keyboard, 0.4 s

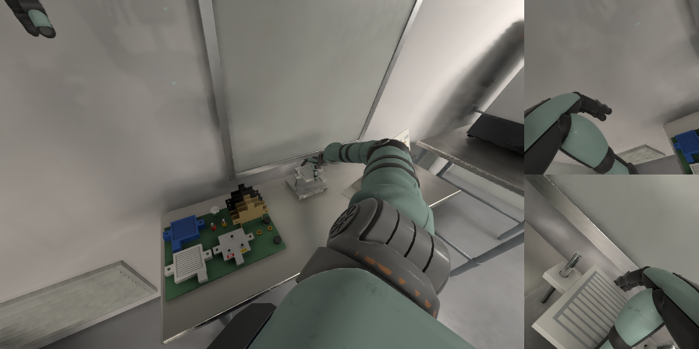R 238 584 681, -8 100 0, -40 -3 92, 81, tips 13 -19 99, 18 93 102, 4 93 104. L -258 4 268, 0 100 0, 72 0 -70, 81, tips 13 10 103, 18 -89 104, 3 -90 105. Base. Head -46 41. Camera 692, 0 66 75, 100 0 0

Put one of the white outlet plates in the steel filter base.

R> f42 w1
